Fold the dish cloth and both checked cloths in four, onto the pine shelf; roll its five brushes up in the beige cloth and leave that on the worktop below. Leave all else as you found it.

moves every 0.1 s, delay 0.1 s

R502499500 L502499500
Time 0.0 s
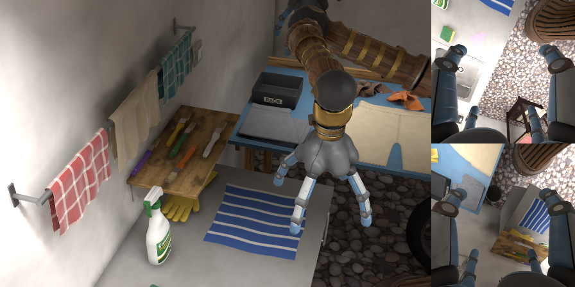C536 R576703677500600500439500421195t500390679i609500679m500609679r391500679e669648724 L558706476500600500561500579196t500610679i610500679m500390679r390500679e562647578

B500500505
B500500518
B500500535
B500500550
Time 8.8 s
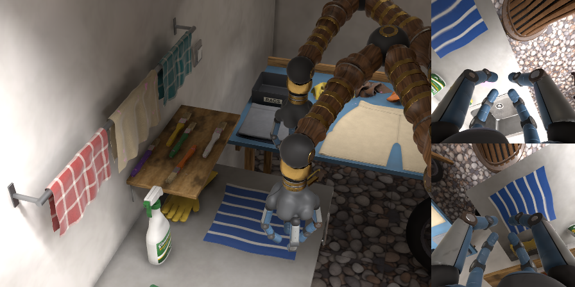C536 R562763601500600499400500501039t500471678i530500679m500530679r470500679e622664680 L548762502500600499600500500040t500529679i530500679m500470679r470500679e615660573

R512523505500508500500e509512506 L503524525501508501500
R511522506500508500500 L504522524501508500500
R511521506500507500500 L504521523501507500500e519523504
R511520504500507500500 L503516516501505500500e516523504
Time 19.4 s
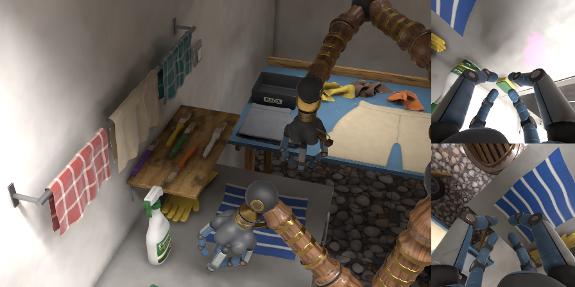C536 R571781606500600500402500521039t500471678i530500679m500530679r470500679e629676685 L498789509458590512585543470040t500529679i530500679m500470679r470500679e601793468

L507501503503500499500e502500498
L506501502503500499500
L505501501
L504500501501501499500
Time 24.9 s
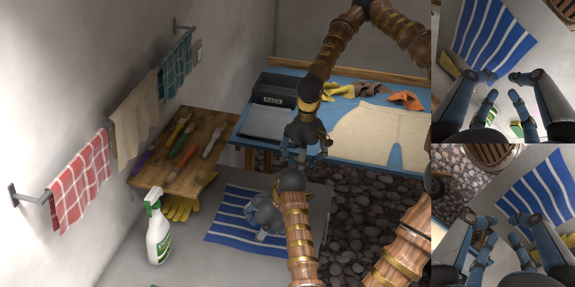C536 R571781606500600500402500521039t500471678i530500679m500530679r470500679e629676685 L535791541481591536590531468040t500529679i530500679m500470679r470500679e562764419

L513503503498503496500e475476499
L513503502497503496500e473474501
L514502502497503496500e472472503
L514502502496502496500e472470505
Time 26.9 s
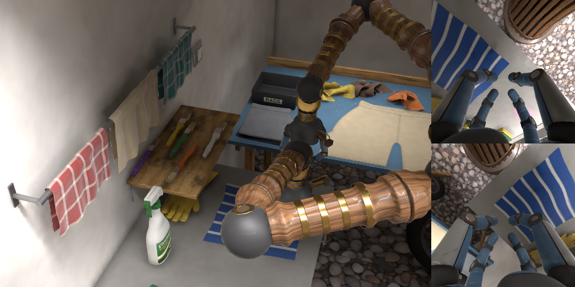C536 R571781606500600500402500521039t500471678i530500679m500530679r470500679e629676685 L554791540500600504594501465040t500529679i530500679m500470679r470500679e517697443

L502496499498498500500e497484512
L501496499498498500500e497487507
Le499492507
L501498499499499500500
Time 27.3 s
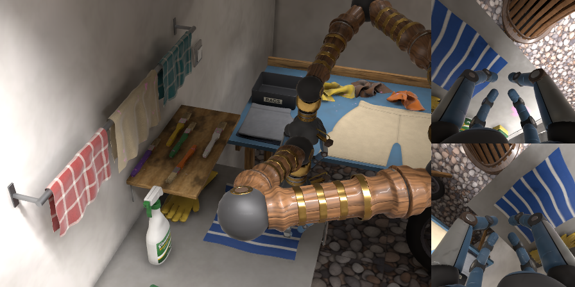C536 R571781606500600500402500521039t500471678i530500679m500530679r470500679e629676685 L555790540500600500595500467040t500529679i530500679m500470679r470500679e515690447

hold
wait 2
Ri494500500r506500500
Ri487500494r513500494
Ri487500494r513500494
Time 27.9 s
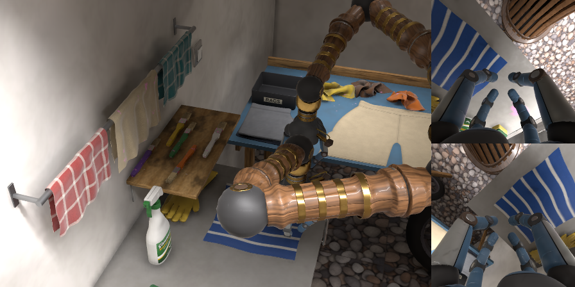C536 R571781606500600500402500521039t500471678i529500679m500530679r471500679e629676685 L555789540500600500595500468040t500529679i530500679m500470679r470500679e515688449

Ri487500493r513500493
Ri488500493r512500493
Ri488500492r512500492
Ri488500492r512500492
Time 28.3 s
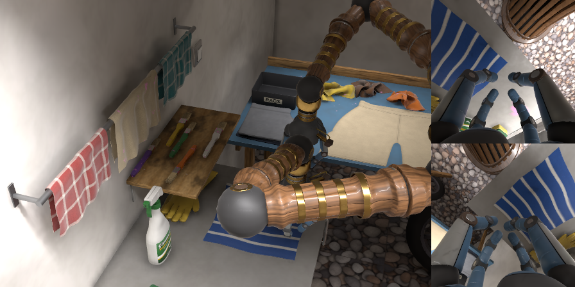C536 R571781606500600500402500521039t500471678i513500671m500530679r487500671e629676685 L555789540500600500595500468040t500529679i530500679m500470679r470500679e515688448

Ri489500491r511500491
Ri489500491r511500491
hold
Ri489500491r511500491
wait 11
R502504498t500502500i519500513m500498500r481500513 L501502500t500498500i498500500m500502500r502500500
R502510498500501500500i519500512m500497499r481500512 L500505501t500498499i496500499m500504499r504500499
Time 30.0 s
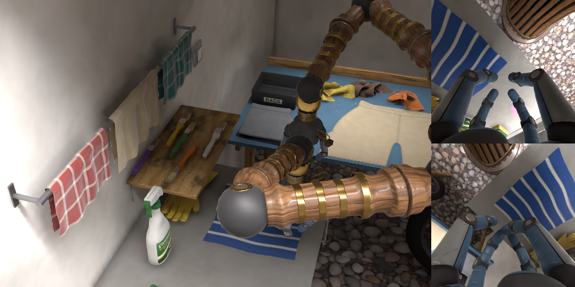C536 R571781606500600500402500521039t500471678i507500666m500530679r493500666e629676685 L555789540500600500595500468040t500529679i530500679m500470679r470500679e515688448

R501514498500502500500t500507497i511500507m500489495r489500507 L500507503t500491496i487500494m500513494r513500494
R501515498501502500500t500500501i509500504m500500501r491500504 L501509504t500500501i499500500m500501500r501500500e499504506
R501517498501502500500t500504499i496500499m500495498r504500499 L502512504t500495498i493500497m500507497r507500497
R502520497500503500500t500506497i490500496m500491496r510500496 L501513504t500503502i505500503m500495503r495500503
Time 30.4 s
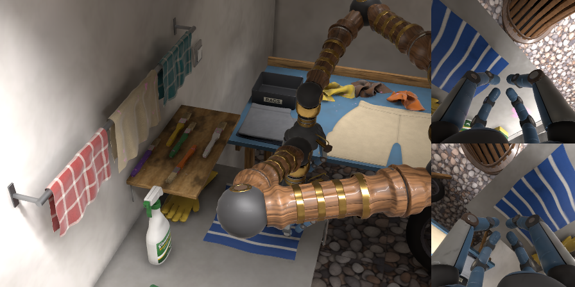C536 R571786605500600500403500523029t500475677i522500676m500524676r478500676e628680685 L555792541500600500595500468027t500524677i523500676m500477676r477500676e515690451

R502522497500503500500t500501500i501500501m500500501r499500501e495517498 L501514504t500497499i497500499m500503499r503500499
R502522498500502501500t500497502i507500503m500504503r494500503e495515497 L501516503t500494497i491500496m500509496r509500496
R502523498500503501500 L501518503t500501500i501500500m500500501r499500500
R502524498500503500500i505500502 L501519503t500504502i505500503m500495503r495500503
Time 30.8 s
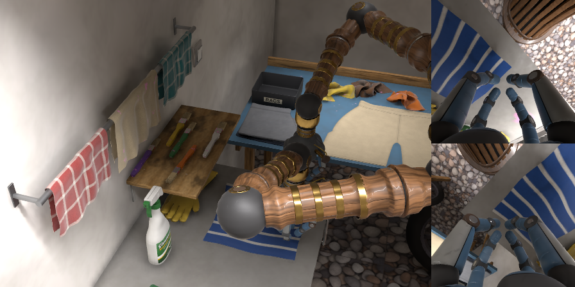C536 R572797605500600500404500527026t500476677i521500677m500522677r479500677e626687684 L555799543500600500595500468024t500523677i521500676m500479676r479500676e515695454

R501524498501503500500r498500501 L501519503
R501523498501502500500 L501519503r495500503e501511506
R501521498500502500500 L502519502i502500501
R500520499 L502518501
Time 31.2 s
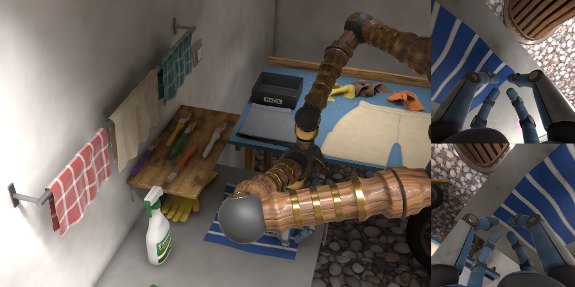C536 R572808605501600501405500531032t500474679i526500679m500526679r474500679e625696683 L555808545500600500595500468032t500526679i525500679m500475679r475500679e515701456

R501518499e497512497 L502517501m500499500
R501516499e496509497 L501516500
R501513499 L501515499
R501510499 L501511500
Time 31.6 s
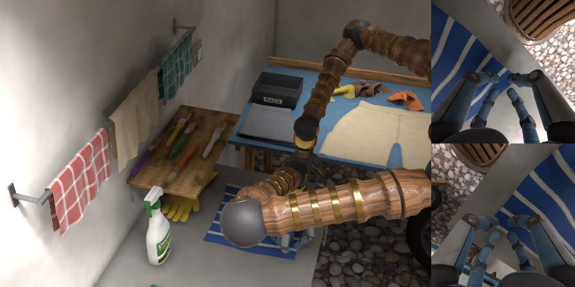C536 R572816605501600500405501533032t500474679i526500679m500526679r474500679e625702682 L555816546500600499595500468033t500527679i526500679m500474679r474500679e516707458

R501505499 L501506499
hold
hold
L501499499
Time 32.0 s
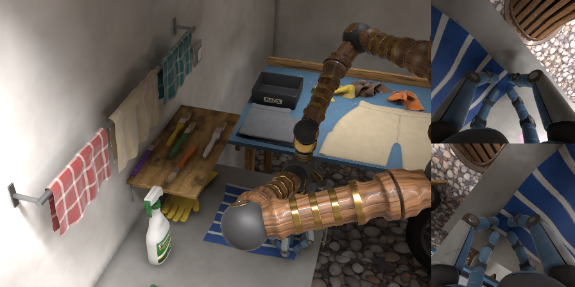C536 R572820605500600500405500533032t500474679i526500679m500526679r474500679e625704681 L555820546500600500595500468033t500527679i526500679m500474679r474500679e517709459

hold
hold
R500500498
hold
R500499499
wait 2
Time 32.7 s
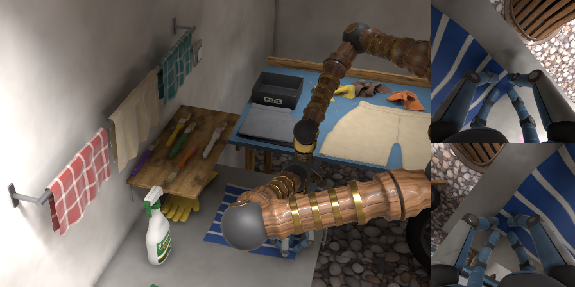C536 R572820605500600500405500533032t500474679i526500679m500526679r474500679e625704681 L555820546500600500595500468033t500527679i526500679m500474679r474500679e517709459

hold
L501500499
R501501498 L501501499
L501502499
R501501499 L500502499
L500502499
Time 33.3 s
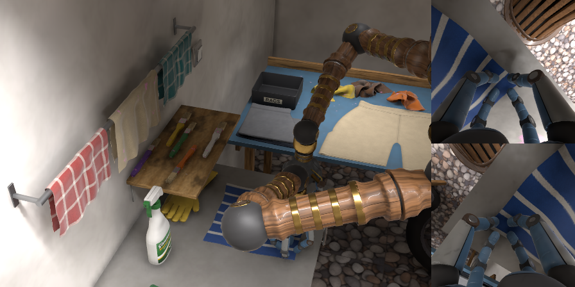C536 R572820604500600500405500533032t500474679i526500679m500526679r474500679e625705681 L556820546500600500595500468033t500527679i526500679m500474679r474500679e517710459

R500500499 L501502499
R500500499
R501501499 L501501498
L501502498
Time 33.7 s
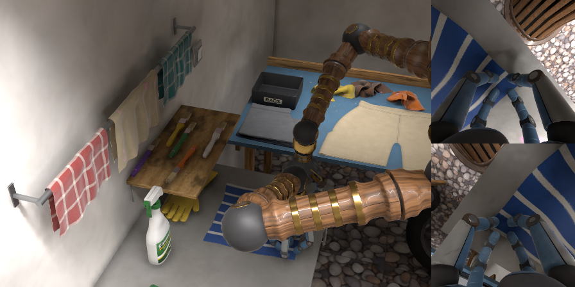C536 R571821605500600500405500533032t500474679i526500679m500526679r474500679e625705681 L555821547500600500595500468033t500527679i526500679m500474679r474500679e517710459

L501502499
R501500499 L501502499
R500501499
R500502499 L500501499
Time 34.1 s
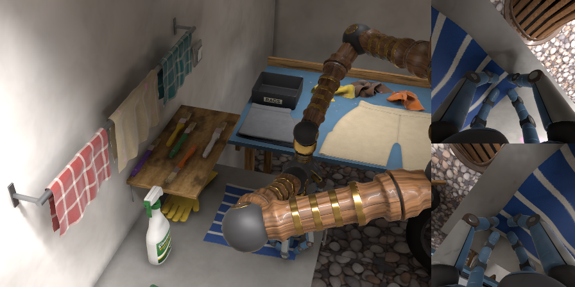C536 R572821605500600500405500533032t500474679i526500679m500526679r474500679e625705681 L555822546500600500595500468033t500526679i526500679m500474679r474500679e517711459

hold
R501501499
Rr499500500 Lt500500501
Lr498500501
Rm500501500
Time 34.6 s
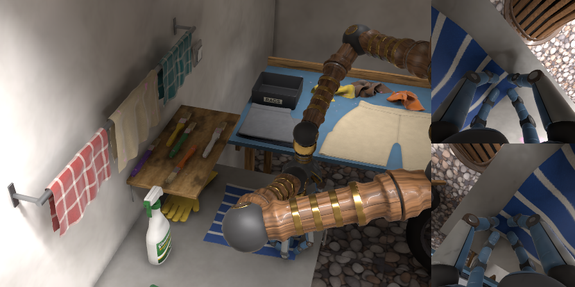C536 R572822605500600500405500532032t500474679i526500679m500526679r474500679e625706681 L556822546500600500595500468032t500526679i526500679m500474679r474500679e517711459

Rt500499500
Rt500504500i496500500m500495500r504500500 Lt500495500i495500500m500504500r504500500
Rm500496500 Lr505500500
Rt500504500i496500500m500495500r504500500 Lt500495500i495500500m500505500
Rt500504500i495500500m500495500r505500500 Lt500495500i494500500m500505500r505500500
Rt500504500i495500500m500495500 Lt500495500m500505500r505500500
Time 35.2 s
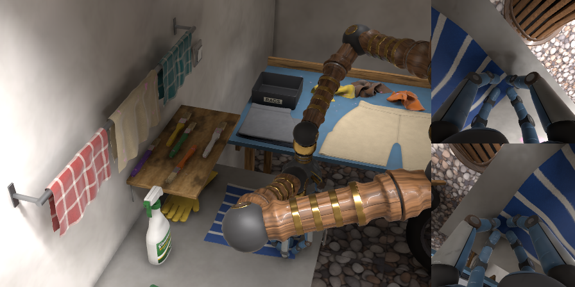C536 R572822604500600500405500532024t500478678i524500679m500522679r478500679e625706681 L555822547500600500595500468024t500521679i523500679m500477679r478500679e517711459

Rt500504500i494500500m500495500r504500500 Lt500495500i499500500m500505500r505500500
R501502500t500504500i500500499m500495500r505500500 Lt500495500i500500499m500505500r505500500
Rt500504500i500500499m500495500r505500500 Lt500495500m500505500r505500500
Rt500504500m500495500r505500500 Lt500495500m500506500r505500500
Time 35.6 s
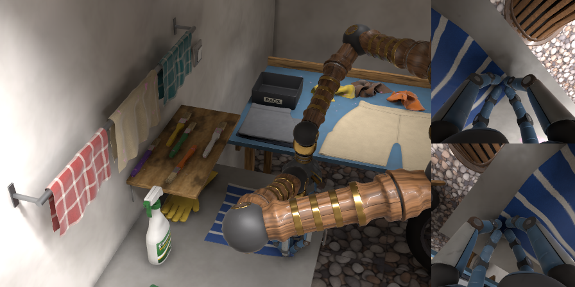C536 R571822604500600500405500532014t500483679i521500680m500517679r482500679e625706681 L555822547500600500595500468013t500515679i521500679m500482679r483500679e517711459

R501501500t500504500m500495500r505500500 Lt500495500m500505500r505500500
Rt500504500m500495500r504500500 Lt500495500m500505500r505500500
Rt500504500m499494500r505500500 L501502498t500495500m499506500r505500500
R501502499t500505500m499498500r505500500 Lt500494500m499506499r506500500
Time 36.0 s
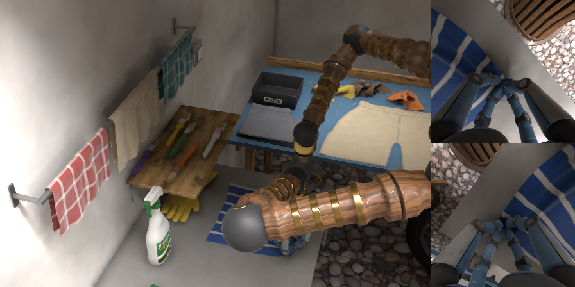C536 R571822605500600500405500532005t500487679i522500679m501512679r488500679e625706681 L555822547500600500595500468002t500509679i521500679m501488679r489500679e517711459

Rt500505500m499499499r506500499 Lt500493500m499508501r508501501
Rt500506499r508501501 L500503499m499509500r509501500
R501502499t500507500r502500499 L500503499t500490496i494500497m499513495r513502495
Rt500508500 L500504498t500479489i481500490m498524483r526501484
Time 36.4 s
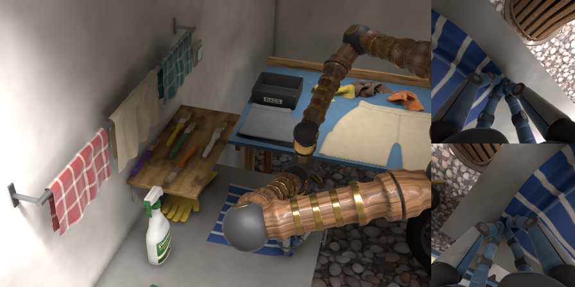C536 R572821605500600500405500533002t500490680i522500679m501512680r490500681e625706681 L556821547500600500595500468000t500509683i521500679m502490683r490499684e517710459

Rt500511496i492500497m499490495r514499494 L500503498t500469482i470500481m497536472r538501472
R500503500t500518488i478500489m499476486r530498486 L500503498t500466479i469499479m496538469r543501468
R500502500t500525481i468500480m499465476r544497475 Lm496538470
Rt500527479i470500479m497465474r546497469 L500502499i474498482
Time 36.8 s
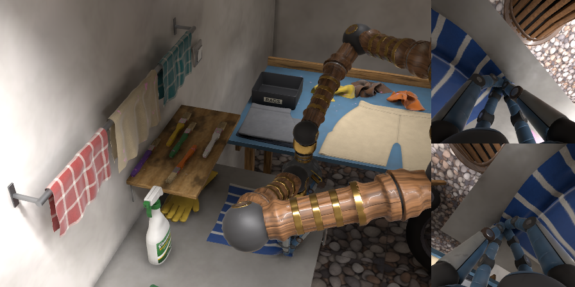C536 R572821604501600500405500532000t500494682i519500678m502510679r490503682e625705681 L556821546500600500595500468000t500506682i513502675m504493681r491497683e517710459

Ri472502481 L500501499
R501502500
Ri473503481 L500502499
hold
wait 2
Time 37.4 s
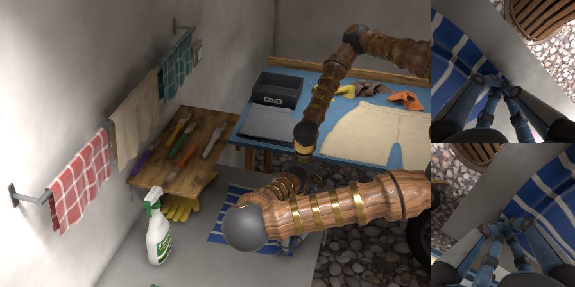C536 R572821604500600500405500532000t500492680i513497676m504506678r492502683e625705681 L555821546500600500595500468000t500506682i513502675m504493681r491496682e517710459

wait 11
R501500499 L501500499
R501497499 L501497499
R502494499 L501494499
R502491499 L501491498
R502489498 L502489498
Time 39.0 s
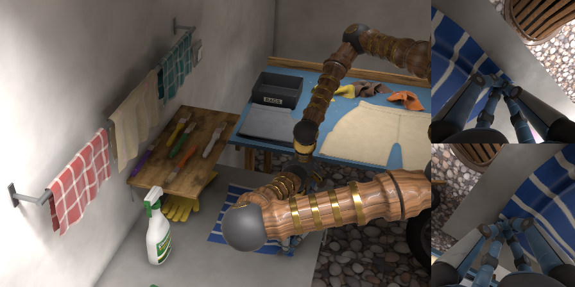C536 R572820604500600500405500533000t500492680i513497676m503506678r492502683e625705681 L556820546500600500595500468000t500506682i513502675m504493681r491496682e517710458

R502488498 L502489499r542504469
R502488498 L502488499
R502488498 L501488499
R501488498 L501489498t500480486i484498490m496526480r528504478e498491500
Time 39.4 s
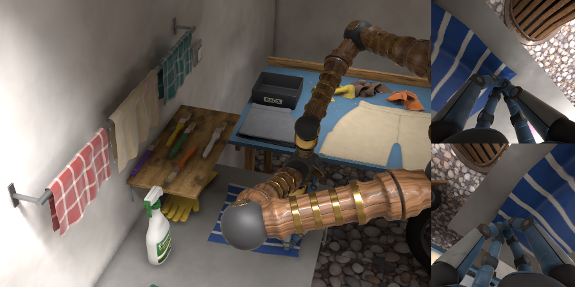C536 R572816604500600500405500533000t500492680i513497676m504506678r492502683e626702682 L556816546500600500595500468000t500506682i513502675m504493681r491496682e517707457

R501489499 L502489499t500482485
R502490499500499500500e498492500 L502490499t500483486i485499491m496526480r528504479
R502490498t500526481r538498466e498493500 L502491499t500484487m497525482r527503481
R501492498e498495500 L501492499t500490492i494498497m497515489r518502488
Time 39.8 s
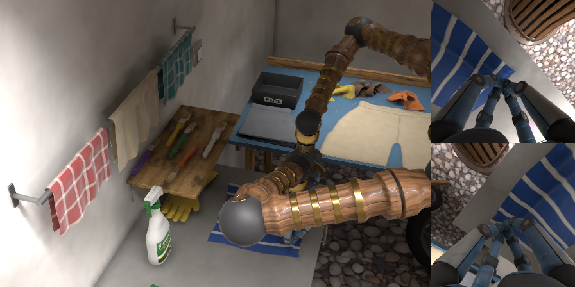C536 R573810604500600500405500532000t500492680i513497676m504506678r492502683e626699683 L556810546500600500595500468000t500507680i513503674m504493680r490497681e516704457

R501494499t500524483i476503484m497470478r535498470e499497500 L501494499t500496497i503497502m497506496r508502495
R500496499t500518488i485503490m498479486r527498480e499496501 L501496498i505496503m498504497r507502496
Rt500511493i493502496m499488493r518497488 Lt500496497i504496502m497505497r507502496
Rt500504497i502502501m498498499r508497495 L500500499
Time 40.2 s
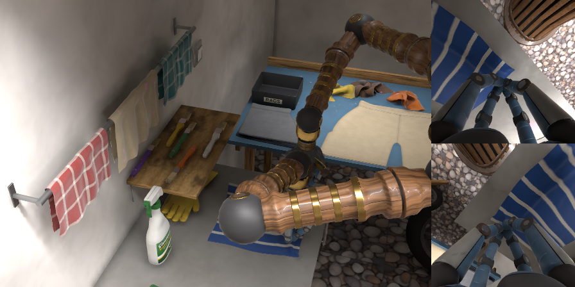C536 R573808604500600500405500532000t500492680i513497675m503505677r490502681e626696683 L557808546500600500595500468000t500509680i514504675m504492679r489497681e516702457

Rt500503497i503502501m498499499r507497495
Rt500491500i509502501m498507501r492497501
Rt500491500i507502500m498507501 Lr507501496
Rt500491500i507502500m498507501r493499501
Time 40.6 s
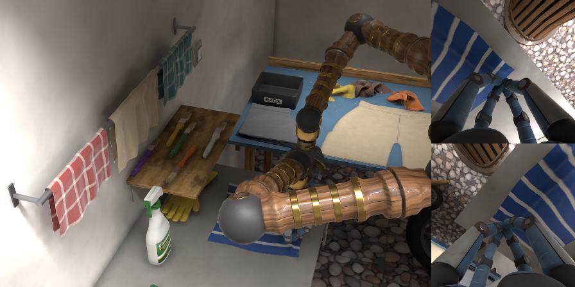C536 R573808604500600500405500532000t500489680i518497677m503507677r488501681e626696683 L556807546500600500595500468000t500509679i519501677m504493679r489498681e516702457

Rt500490500i507501500m499507501r493500501 Lt500496498m498504497
Rt500490500i507501500m499507501r493500501
Rt500491499i507501499m499507500r493500500
Rt500491499i508501500m499506500r493500500
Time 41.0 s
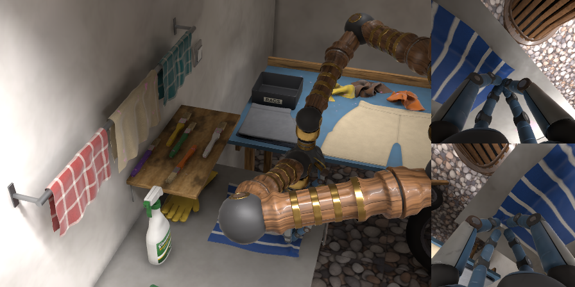C536 R573808604500600500405500532020t500476680i526499676m501515678r479500682e626696683 L556808546500600500595500468000t500509679i519501677m504492678r489497680e516702457

Rt500491498i509501501m499506500r494500500
Rt500490499i510501502m500506500r494500500
Rt500488500i510500502m500506500r494500500
Rt500488501i510500502m500506500r494500500
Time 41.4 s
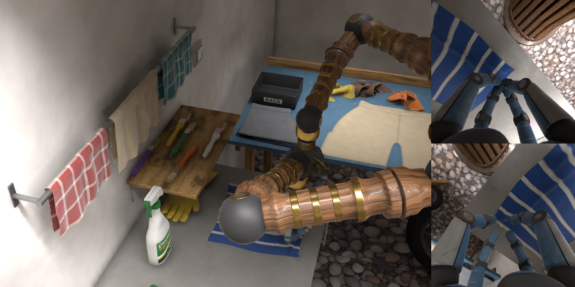C536 R573808604500600500405500532038t500465678i536500677m500522678r472500682e626696683 L556808546500600500595500468000t500509679i519501677m504492678r489497680e516702457

Rt500491501i509500502m500506500r494500500
Ri506500501m500506500r494500500 Lt500497498r507500497
Ri494500501m500506499r494500499 Li498498500
Ri494500501m500506499r494500499
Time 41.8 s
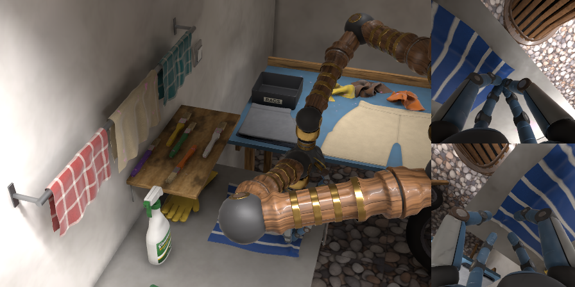C536 R573808604500600500405500532056t500453679i546500679m500529678r465500682e626696683 L556808546500600500595500468000t500509679i519501677m504492678r489497680e516702457

Ri487500496m500507500r494500499 Lr506501496
Ri487500495m500508501r494500499 Li498499499
Ri487500495m500509501r494500499 Lt500497498
Ri487500494m500509501r494500499
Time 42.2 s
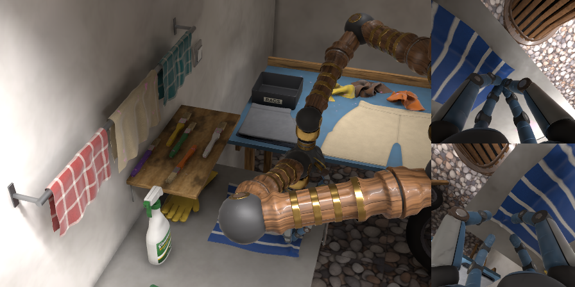C536 R573808604500600500405500532063t500453679i537500678m500535677r459500681e626696683 L556808546500600500595500468000t500509679i519500678m504492678r489497680e516702457

Ri487500494m500508501r496500499 Lm499504498
Ri488500494 Lt500501500i499499501m499499500r502501499
Ri488500493 Lt500501500
Ri489500493 Lt500499500
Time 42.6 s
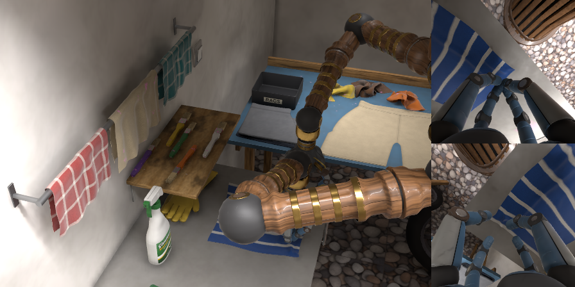C536 R573808604500600500405500532074t500453679i520500670m500546679r453500680e626696683 L556808546500600500595500468000t500509679i519501678m504492678r488497680e516702457

Ri489500492 Lt500499500i496499500r502500499
Ri489500492 Li496499500m499501500
Ri490500492 Li495499499
Ri490500491r508500500 Lt500499499i494499499m499498500r500500499
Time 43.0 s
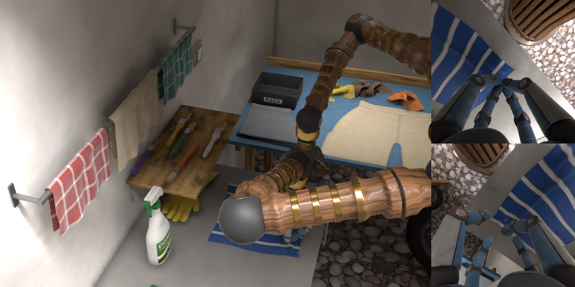C536 R573808604500600500405500532074t500453679i507500661m500547679r453500679e626696683 L556808546500600500595500468000t500510679i518500680m503490679r488497680e516702457

Ri490500491r506500501 Li494499499
Ri491500491r513500496 Li494499499
Ri491500490r513500495 Lt500499500i494499499m500498500r500500499
Ri492500490r513500495 Lt500498500i493499499
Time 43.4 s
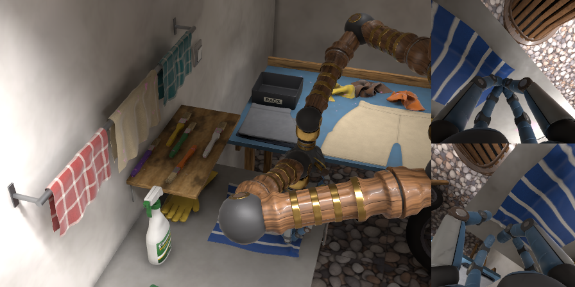C536 R573808604500600500405500532074t500453679i495500651m500547679r460500680e626696683 L556808546500600500595500468002t500510679i515500680m502488679r487497680e516702457

Ri492500490r513500495 Lt500502500i493499499
Ri493500490r513500494 Lt500500498i494499496m501503498r503501498
Ri493500490r512500494 Lt500498498i493500495m501505497r506501497
Ri494500489r512500493 Lr506501497
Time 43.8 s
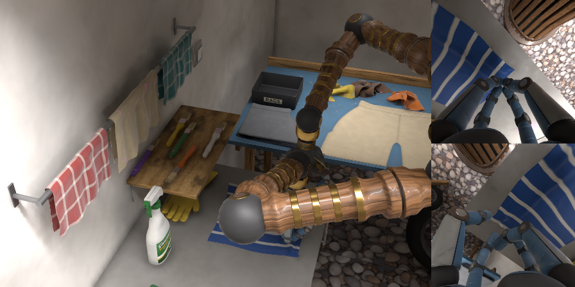C536 R573808604500600500405500532074t500453679i486500639m500547679r476500673e626696683 L556808546500600500595500468005t500511679i512499681m502486679r487497679e516702457

Ri494500489r512500493
Ri495500489r511500492
Ri495500489r511500492
Ri496500489r510500492
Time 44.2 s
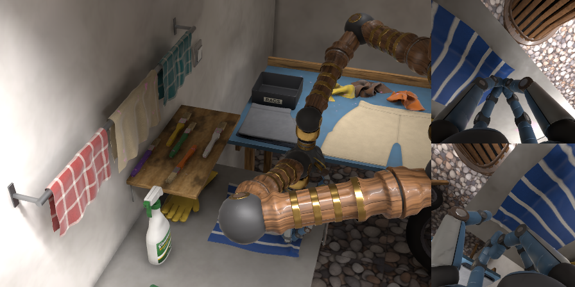C536 R573808604500600500405500532074t500453679i479500627m500547679r490500664e626696683 L556808546500600500595500468003t500510678i512500680m502487678r488498678e516702457

Ri497500490r510500491 Lt500509500i507500501m500492501r493501501
Rr510500491
Rr509500491 Lt500510500m499493501r493502501
Rr509500490 Lt500510499i506500500m499493500r493501500
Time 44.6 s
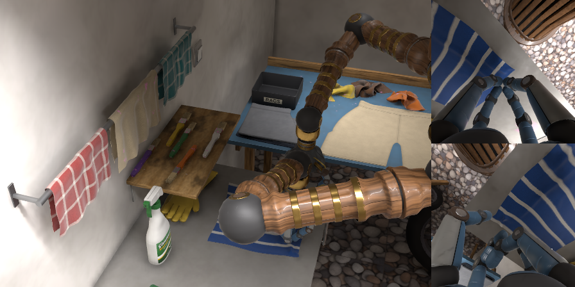C536 R573808604500600500405500532074t500453679i475500615m500547679r502500654e626696683 L556808546500600500595500468013t500516678i516500680m502483679r485498679e516702457

Rr508500490 Lt500510499i506500500m499493500r493501500
Rr508500490 Lt500510499i506500500m499493500r494500500
Rr507500490 Lt500510499i506500500m499494500r494501500
Ri500500501r507500490 Lt500512501i506500500m499494500r494501500
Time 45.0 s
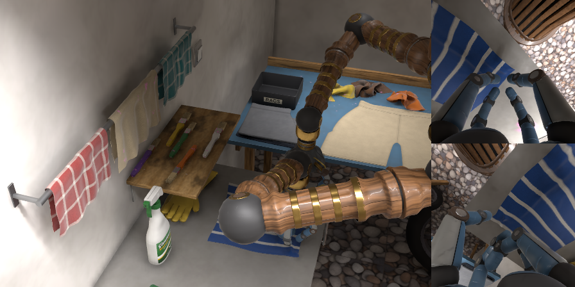C536 R573808604500600500405500532074t500453679i474500612m500547679r510500645e626696683 L556808546500600500595500468032t500527677i523500680m501475679r477499679e516702457

Rr507500489 Lt500514502i506500500m499494500r494501500
Rr507500489 Lt500515502i506500500m500494500r494500500
Rr507500489 Lt500515501i506500499m500494499r494500499
Lt500512500i506500499m500494499r494500499
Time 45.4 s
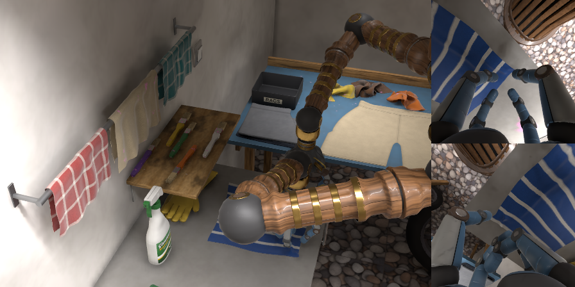C536 R573808604500600500405500532074t500453679i473500610m500547679r514500640e626696683 L556808546500600500595500468055t500543679i529500680m500469679r471500679e516702457

Li506500499m500494499r494500499
Rr507500489 Li494500500m500493500r492500500
Li492500499m500492500r491500500
Li487500494m500491501r491500501
